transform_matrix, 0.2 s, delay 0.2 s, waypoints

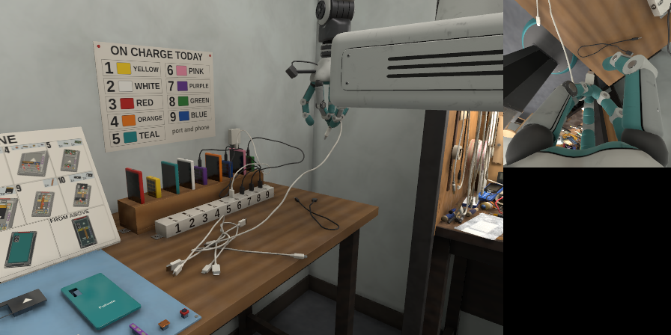R 381 -189 274, 0 0 -100, -17 -99 0, 0, tips 0 2 140, 48 -16 147, 5 9 146, -4 11 147, -10 -1 147. Base. Camera -31 560 354, 65 -72 -23, -74 -67 -1
matrix: 0.985 -0.170 0.003 0.381 -0.170 -0.985 0.000 -0.189 0.003 0.000 -1.000 0.274; gripper: 0.000; thumb: 0.000 0.002 0.140; index: 0.048 -0.016 0.147; middle: 0.005 0.009 0.146; ring: -0.004 0.011 0.147; little: -0.010 -0.001 0.147
base: 0.000 0.000 0.000

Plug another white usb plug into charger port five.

matrix: 0.985 -0.170 0.005 0.385 -0.170 -0.985 0.001 -0.181 0.005 -0.002 -1.000 0.276; gripper: 0.002; thumb: 0.000 0.017 0.127; middle: -0.004 -0.005 0.136; ring: 0.001 -0.004 0.138; little: 0.005 0.001 0.139
